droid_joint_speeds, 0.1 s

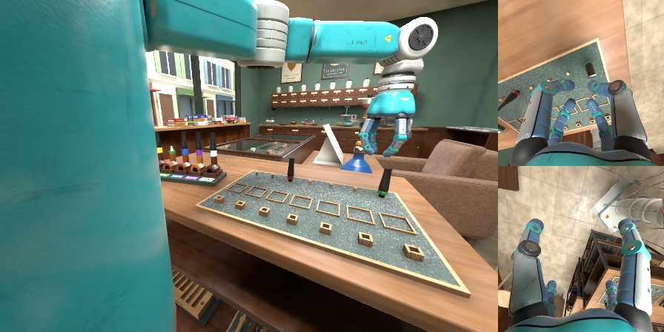R joints 90 83 -53 121 118 -105 -26, 342 -299 1128, 0 0 -100, 0 100 0, 126, tips 0 -73 123, 72 0 123, 0 72 123, -72 0 123. L joints 93 44 -82 59 -79 88 -3, 596 246 987, -1 -1 -100, 81 -59 0, 29, tips 0 22 123, 22 0 123, 0 -21 123, -22 0 122. Torso joints 424. Base. Head 58 16. Camera 126 79 1063, 50 82 -28, 85 -53 0

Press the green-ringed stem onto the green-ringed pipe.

[-0.01, 0.00, 0.00, -0.01, 0.00, 0.00, -0.01, 0.00, 0.000, 0.000, 0.000, 0.000, 0.000, 0.000, 0.000, 0.000, 0.000, 0.000, 0.000, 0.000, -0.05, -0.26, -0.04, -0.31, -0.07, -0.10, -0.14, 0.77, 0.000, 0.000, 0.000, 0.000, 0.000, 0.000, 0.000, 0.000, 0.000, 0.000, 0.000, 0.000, 0.000, 0.000, 0.000, 0.00, 0.00, 0.00]
